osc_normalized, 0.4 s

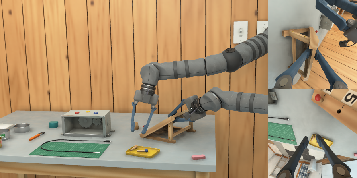R 768 -310 75, 33 11 -94, -88 40 -26, 30. L 592 -331 100, 32 -84 -45, 24 -39 89, 2. Camera 1393 1116 535, -39 -90 -18, -92 40 -3

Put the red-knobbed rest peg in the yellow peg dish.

[-0.124, -0.188, 0.070, -0.174, 0.105, 0.404, 0.40, 0.000, 0.000, 0.000, 0.000, 0.000, 0.000, 1.00]
